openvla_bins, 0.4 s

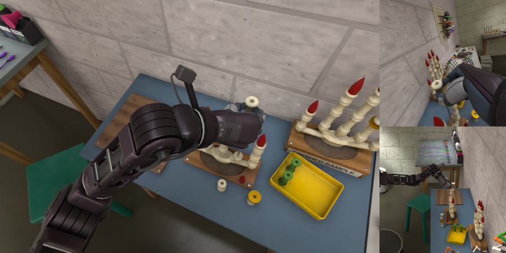R 115 -33 435, 41 -35 84, 89 35 -29, 5, tips 13 26 104, 13 50 105, 6 38 52, -8 36 47, -18 35 43. Base. Camera 672, -8 -51 -86

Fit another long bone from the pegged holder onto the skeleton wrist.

128 133 135 128 128 128 0 128 128 128 128 128 128 128 128 128 128 128 128 128 128 128 128 128 128
